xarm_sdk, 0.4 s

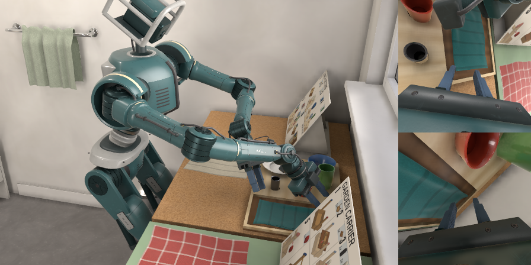R 695 -107 823, 64 12 -76, 33 85 42, 39. L 489 -107 827, 44 -41 -80, -25 -91 33, 42. Base. Camera 657 -1284 1616, -28 85 -45, 95 31 0
right.set_servo_cartesian([695.0, -106.7, 823.0, 151.2, 30.4, 143.4])
right.set_gripper_position(300)
left.set_servo_cartesian([489.1, -107.0, 826.6, 157.5, -30.4, -3.8])
left.set_gripper_position(327)
base.move(0.0, 0.0, 0.0)

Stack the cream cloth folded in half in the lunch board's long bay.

right.set_servo_cartesian([618.0, -134.2, 866.6, 151.2, 16.4, 136.5])
right.set_gripper_position(327)
left.set_servo_cartesian([423.4, -79.9, 867.4, 163.1, -28.3, -20.6])
left.set_gripper_position(326)
base.move(-0.2, -0.1, 0.0)
